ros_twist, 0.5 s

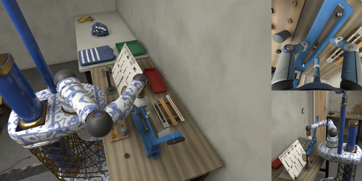R 411 -90 867, 0 -1 -100, 100 0 0, 66, tips 0 -27 147, 42 24 147, -42 25 147. Base. Camera 219 -677 1642, 20 70 -69, 95 -30 -2

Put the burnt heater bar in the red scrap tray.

twist: {linear: {x: -0.003, y: -0.001, z: -0.047}, angular: {x: 0.00, y: 0.00, z: 0.00}}
gripper: {position: 0.066}
thumb: {thumb_x: 0.000, thumb_y: 0.000, thumb_z: 0.000}
index: {index_x: 0.000, index_y: 0.000, index_z: 0.000}
middle: {middle_x: 0.000, middle_y: 0.000, middle_z: 0.000}
cmd_vel: {linear: {x: 0.000, y: 0.000}, angular: {z: 0.000}}
